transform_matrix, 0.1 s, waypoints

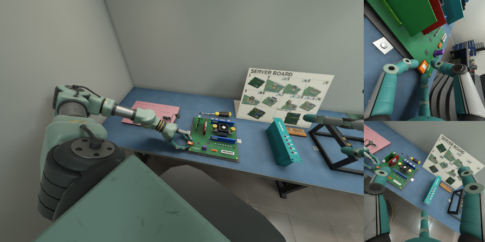R 456 -130 372, 60 53 -60, 60 -79 -11, 142, tips 0 -82 147, 71 41 147, -71 41 147. L 377 233 31, 33 -80 -50, 20 -46 87, 30, tips 0 23 147, 20 -11 146, -20 -12 147. Base. Head 38 48. Camera 86 50 578, 52 41 -75, 61 -79 0
right matrix: 0.532 0.602 0.595 0.456 0.296 -0.791 0.535 -0.130 0.793 -0.108 -0.600 0.372; gripper: 0.142; thumb: 0.000 -0.082 0.147; index: 0.071 0.041 0.147; middle: -0.071 0.041 0.147
left matrix: 0.922 0.198 0.333 0.377 0.387 -0.461 -0.799 0.233 -0.005 0.865 -0.501 0.031; gripper: 0.030; thumb: 0.000 0.023 0.147; index: 0.020 -0.011 0.146; middle: -0.020 -0.012 0.147
base: 0.000 0.000 0.000
head: 0.659 0.841

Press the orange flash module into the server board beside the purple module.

right matrix: 0.532 0.602 0.596 0.456 0.295 -0.791 0.536 -0.130 0.794 -0.109 -0.598 0.372
left matrix: 0.923 0.197 0.331 0.377 0.386 -0.460 -0.800 0.233 -0.005 0.866 -0.501 0.031; gripper: 0.017; thumb: 0.000 0.017 0.147; index: 0.014 -0.008 0.147; middle: -0.015 -0.009 0.147
base: 0.000 0.000 -0.001
head: 0.646 0.840
